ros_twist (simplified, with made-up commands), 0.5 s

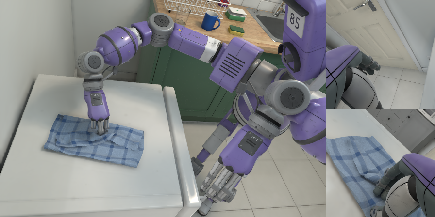R 528 -423 866, 2 3 -100, 50 86 4, 19, tips 15 30 124, 23 64 125, 6 63 125, -10 40 66. L 531 -34 1069, 0 0 -100, -100 0 0, 96, tips 15 12 123, 21 -106 124, 4 -106 125, -13 -107 122. Camera 872 -68 1510, -64 -29 -71, -59 77 23

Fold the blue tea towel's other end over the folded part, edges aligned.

right_twist: {linear: {x: 0.006, y: 0.013, z: 0.000}, angular: {x: 0.00, y: 0.00, z: 0.00}}
right_gripper: {position: 0.039}
right_thumb: {thumb_x: 0.000, thumb_y: -0.024, thumb_z: -0.001}
right_index: {index_x: 0.001, index_y: 0.012, index_z: 0.000}
right_middle: {middle_x: 0.000, middle_y: 0.015, middle_z: 0.000}
right_ring: {ring_x: 0.000, ring_y: 0.000, ring_z: 0.000}
left_twist: {linear: {x: 0.000, y: 0.000, z: 0.000}, angular: {x: 0.00, y: 0.00, z: 0.00}}
left_gripper: {position: 0.096}
left_thumb: {thumb_x: 0.000, thumb_y: 0.000, thumb_z: 0.000}
left_index: {index_x: 0.000, index_y: 0.000, index_z: 0.000}
left_middle: {middle_x: 0.000, middle_y: 0.000, middle_z: 0.000}
left_ring: {ring_x: 0.000, ring_y: 0.000, ring_z: 0.000}
